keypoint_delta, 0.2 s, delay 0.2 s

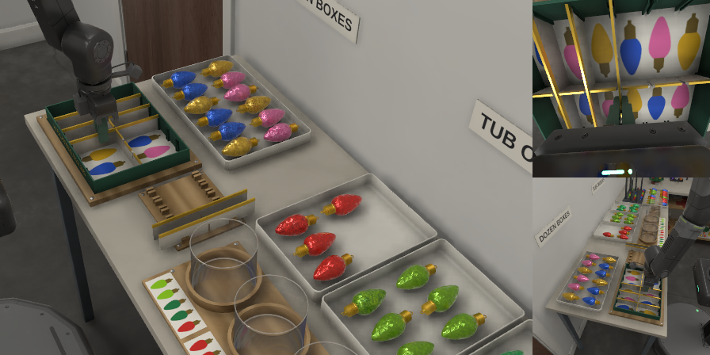R -319 929 1188, 0 100 0, 53 0 -85, 2. Base. Camera 1722, 3 66 75, 100 -4 0

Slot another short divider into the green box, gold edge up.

R500497501490501515509501485 B500500500
